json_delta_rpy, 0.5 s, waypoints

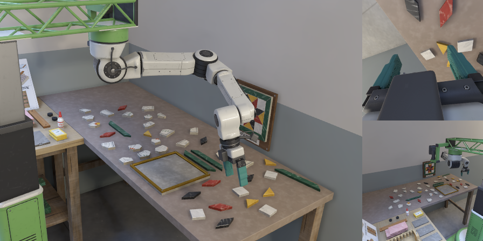R 512 -507 163, 10 -24 -97, 38 91 -19, 94. Base. Camera -487 -1238 897, 64 66 -40, 73 -68 5

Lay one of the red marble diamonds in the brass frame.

{"arm": {"position": {"x": 1.9, "y": 49.4, "z": -3.0}, "rotation": {"roll": 14.1, "pitch": 5.6, "yaw": 3.4}}}
